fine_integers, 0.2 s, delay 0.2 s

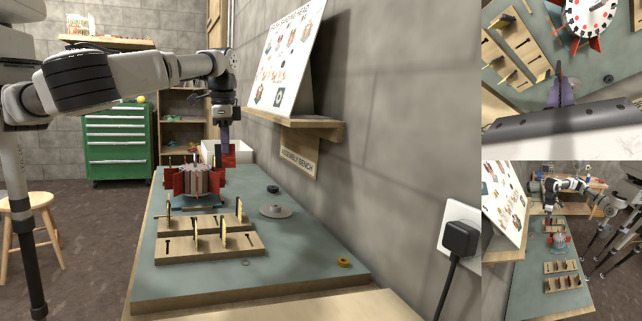R 722 6 219, 8 5 -100, 20 98 6, 2. Base. Camera 632 -762 377, 17 96 -24, 99 -16 3
72212,643,21862,3139,30517,838,190,0,0,0

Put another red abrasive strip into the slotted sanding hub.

69841,11754,21832,-8481,29492,1988,0,-11,1,0
